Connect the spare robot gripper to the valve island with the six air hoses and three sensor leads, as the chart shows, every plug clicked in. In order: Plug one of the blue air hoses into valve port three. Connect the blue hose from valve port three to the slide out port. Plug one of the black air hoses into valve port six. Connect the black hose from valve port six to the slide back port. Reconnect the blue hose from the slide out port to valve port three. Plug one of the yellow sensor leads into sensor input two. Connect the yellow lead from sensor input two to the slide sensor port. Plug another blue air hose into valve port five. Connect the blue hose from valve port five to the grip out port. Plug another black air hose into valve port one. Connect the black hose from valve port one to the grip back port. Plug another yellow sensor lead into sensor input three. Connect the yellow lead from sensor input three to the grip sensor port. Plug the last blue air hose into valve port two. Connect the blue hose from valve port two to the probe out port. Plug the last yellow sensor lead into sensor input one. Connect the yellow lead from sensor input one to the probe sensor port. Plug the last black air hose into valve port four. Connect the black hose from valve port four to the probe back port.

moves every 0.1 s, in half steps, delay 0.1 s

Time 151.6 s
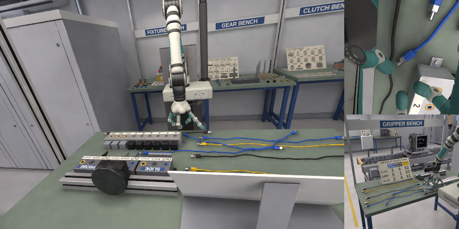C524 R505604437500600500419500441036t500472633i613464629m515520632r485520632l387463629e507459497

Rt500509495i496501504m496494496r504494496l505501505
R499498502t500501500i500500499m500499500r500499500l501500501
Rt500502499i499500500m499498499r501498499l501500501
R500500500t500498502i502499498m501501502r499501502l498499498
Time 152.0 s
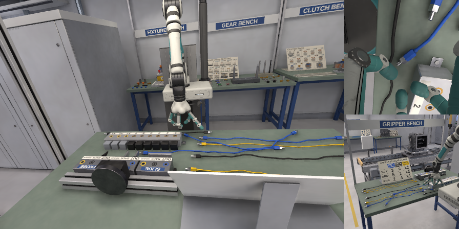C524 R505604437500600500419500441028t500477631i610464631m513517631r487517631l389464631e507459497

R508506493493500502500r500501501
R514512485486500505500t500501500i499501502m499499500r501499500l500501500
R515520484485500506500t500499501i501500500m500501501r500501501l499500499
R515524484485500506500t500502499i499500501m499499499r501499499l500501500
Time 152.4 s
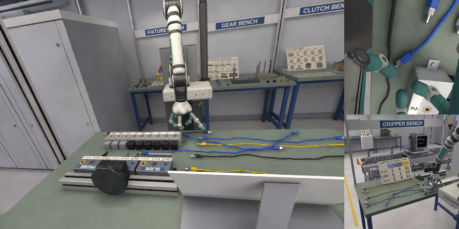C524 R507606435498600494419494441028t500477631i612464630m513517632r487518632l388464630e508459495

R509528492490500503500t500500501i501500499m500500501r500500501l499499499
R503530500t500501500m499499500r501499500
R499532502t500503498i498501501m498497498r502497498l504501503
R499530502t500501500i502499498m500501500r500500501l500501500
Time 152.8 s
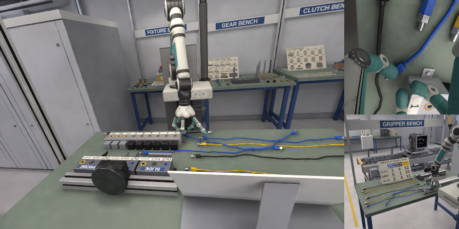C524 R508613433495599489419490442027t500478632i611464631m512517632r488517632l387463629e509462488

R499526502t500500501m501501501r499501501l499500499
R498522503i504499496
R499516502
R499510502i501500499
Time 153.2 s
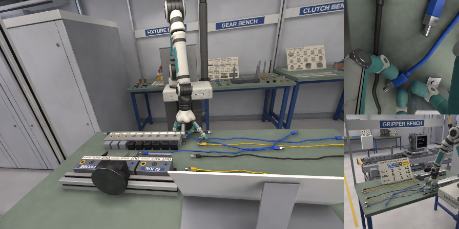C524 R508619433495599489419490442027t500478632i612464630m513517632r487517632l388464629e510464483

R499504502i503499497
hold
hold
Rt500503500i501499498m498497500r502497500
Rt500505500m497496500r503496500
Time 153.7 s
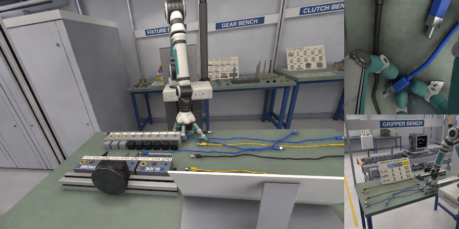C524 R509620433496599489419490442027t500478632i612464630m513517633r487518633l387464629e510465482

Rm497496500r503496500
Rt500504500m497496500r503496500
Rt500504501m497496500r503496500
Rt500502501m497496500r500500499
